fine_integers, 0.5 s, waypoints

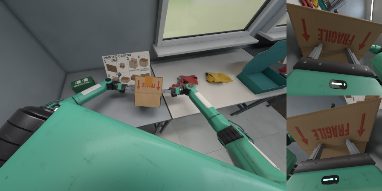R 573 52 975, -37 93 -8, 62 18 -76, 80. L 520 247 976, 18 -98 -9, -62 -18 77, 80. Base. Camera 122 27 1565, 52 20 -83, 36 -93 0
57327,5156,97452,-14237,-8559,-2462,7967,51955,24741,97594,16483,-4305,6613,8016,0,0,0

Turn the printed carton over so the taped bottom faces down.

55194,4825,97298,-16069,393,3762,7947,50281,22994,97529,15220,4766,454,8016,2,-3,-3
